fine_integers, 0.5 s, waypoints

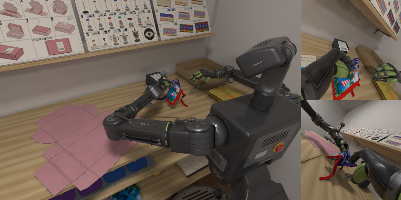R 531 -138 884, 19 67 -72, 18 70 69, 40, tips 15 20 124, 24 75 125, 6 74 125, -10 40 67, -21 39 60. L 552 16 901, 9 -93 -35, -99 -10 1, 0, tips 16 -41 124, 24 -51 125, 6 -50 124, -10 -43 56, -22 -42 51. Base. Camera -291 546 1466, 75 -34 -57, -40 -91 2
53113,-13850,88406,3719,27887,11238,3958,1463,1984,12401,2355,7451,12542,610,7433,12508,-967,4025,6651,-2114,3931,5989,55217,1614,90113,15607,-14005,10682,0,1551,-4083,12363,2383,-5110,12537,574,-4982,12418,-1005,-4268,5577,-2191,-4188,5116,0,0,0

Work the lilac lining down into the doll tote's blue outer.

52515,-14464,88482,4325,27588,11486,3967,1451,1959,12404,2352,7451,12469,608,7449,12512,-968,4025,6659,-2090,3932,6015,55367,1676,90210,12554,-12764,11514,35,2120,-8078,9903,1749,-2946,11356,438,-3212,11253,-1058,-4221,5622,-2125,-4105,5187,3,1,0
